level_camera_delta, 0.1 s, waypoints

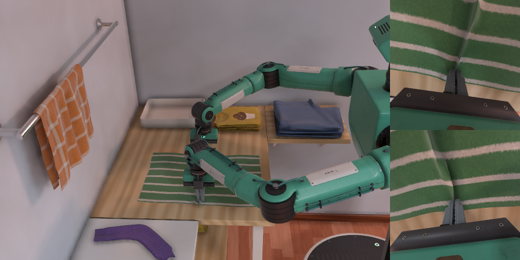R -15 1014 1481, 0 100 -1, -99 0 11, 2. L -37 1014 1203, -1 100 1, 99 1 -11, 2. Base. Camera 1807, -3 51 86, 100 6 0

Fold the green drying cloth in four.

R501502500501500500499 L500502500500500500499 B500500500
